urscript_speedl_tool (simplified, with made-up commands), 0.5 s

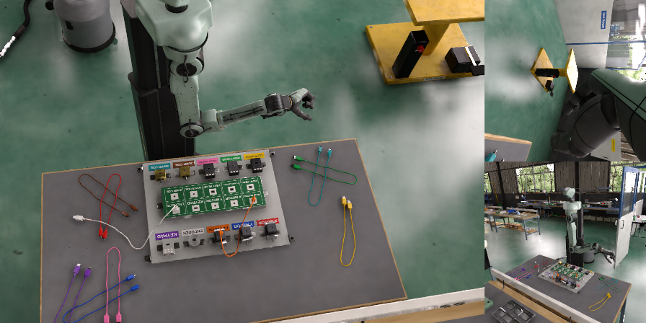R 433 1779 1237, 73 67 -15, 20 0 98, 23, tips 20 27 149, 20 86 150, 8 52 89, -14 48 80. Base. Camera 2754, 7 87 48, 100 -8 0

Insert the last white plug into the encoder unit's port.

speedl(in_tool([-0.014, -0.035, 0.014, 0.08, 0.06, 0.14]), a=5)
rq_move(217)
set_thumb([-0.001, 0.010, 0.000])
set_index([0.003, -0.008, 0.000])
set_middle([0.000, 0.000, 0.000])
set_ring([0.000, 0.000, 0.000])
set_base([0.000, 0.000, 0.000])
